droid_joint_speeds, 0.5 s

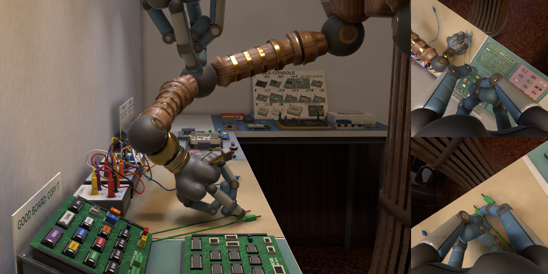R joints 2 74 -98 76 119 -101 63, 441 122 16, -72 -18 -67, 65 16 -74, 0, tips 0 20 149, 14 0 177, 0 -24 106, -13 0 176. L joints 74 111 -81 104 134 -95 20, 543 365 364, -23 -30 -93, -95 26 15, 0, tips 0 -20 150, 20 0 179, 0 25 107, -20 0 179. Torso joints 300. Base. Camera 581 1174 383, -6 -98 -18, -100 6 0

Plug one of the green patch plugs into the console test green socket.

[0.15, 0.13, 0.03, 0.36, -0.09, 0.10, 0.16, 1.00, 0.000, 0.000, 0.000, 0.000, 0.000, 0.000, 0.000, 0.000, 0.000, 0.000, 0.000, 0.000, 0.00, 0.00, 0.00, 0.00, 0.00, 0.00, 0.00, 1.00, 0.000, 0.001, -0.004, 0.000, 0.000, 0.000, 0.000, 0.000, 0.000, 0.000, 0.000, 0.000, 0.000, 0.000, 0.000, 0.000]
